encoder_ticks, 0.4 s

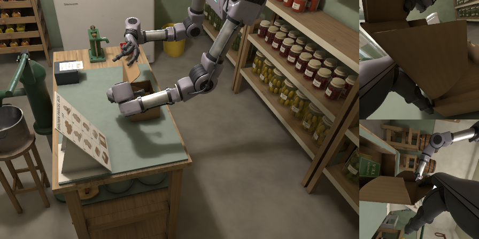R joints -2 8 90 -95 75 28, 442 -69 1021, 70 55 -45, -51 83 21, 96, tips 15 -12 123, 26 106 124, 5 107 125, -11 40 66, -27 37 59. L joints 15 1 62 -130 76 93, 464 50 873, -6 -20 -98, -23 96 -18, 96, tips 15 12 123, 26 -105 124, 5 -107 126, -11 -40 66, -27 -38 59. Torso joints 599. Base. Camera 518 1134 1726, -22 -72 -66, -97 24 6
2020,2141,3077,969,2899,2370,96,15,-12,123,26,106,124,5,107,125,-11,40,66,-27,37,59,2223,2060,2748,570,2916,3101,96,15,12,123,26,-105,124,5,-107,126,-11,-40,66,-27,-38,59,599,0,0,2048

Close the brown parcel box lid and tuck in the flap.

1984,2122,3029,1068,2866,2076,96,15,-12,123,26,103,125,5,103,126,-11,40,65,-27,37,59,2223,2059,2750,569,2916,3101,96,15,12,123,26,-106,124,5,-107,125,-11,-40,66,-27,-38,59,599,0,0,2048
